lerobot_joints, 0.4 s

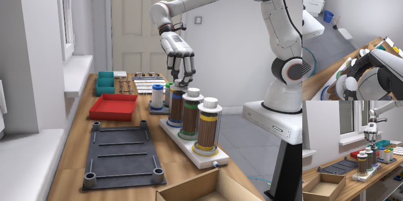R joints 26 21 90 -7 112 -166, 526 -115 226, 0 0 -100, -14 99 0, 34, tips 22 39 176, 35 94 178, 8 94 177, -15 61 79, -31 59 72. Torso joints 468. Base. Camera 1004 760 484, -35 -87 -33, -93 37 3
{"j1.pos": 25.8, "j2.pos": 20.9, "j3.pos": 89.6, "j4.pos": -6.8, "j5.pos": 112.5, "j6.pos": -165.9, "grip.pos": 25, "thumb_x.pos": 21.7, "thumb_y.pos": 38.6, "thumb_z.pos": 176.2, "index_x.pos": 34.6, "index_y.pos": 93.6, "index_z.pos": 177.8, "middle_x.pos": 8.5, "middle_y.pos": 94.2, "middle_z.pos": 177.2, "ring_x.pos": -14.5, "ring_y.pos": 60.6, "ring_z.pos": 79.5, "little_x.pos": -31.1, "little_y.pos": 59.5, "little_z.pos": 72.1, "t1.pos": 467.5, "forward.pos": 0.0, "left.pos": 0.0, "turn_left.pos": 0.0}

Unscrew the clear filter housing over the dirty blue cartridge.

{"j1.pos": 26.0, "j2.pos": 20.9, "j3.pos": 89.6, "j4.pos": -6.5, "j5.pos": 112.7, "j6.pos": -165.7, "grip.pos": 16, "thumb_x.pos": 21.6, "thumb_y.pos": 38.9, "thumb_z.pos": 176.3, "index_x.pos": 34.0, "index_y.pos": 93.8, "index_z.pos": 177.8, "middle_x.pos": 8.4, "middle_y.pos": 94.3, "middle_z.pos": 177.3, "ring_x.pos": -14.8, "ring_y.pos": 60.5, "ring_z.pos": 79.6, "little_x.pos": -30.3, "little_y.pos": 59.2, "little_z.pos": 72.5, "t1.pos": 467.5, "forward.pos": 0.0, "left.pos": -0.1, "turn_left.pos": 0.0}
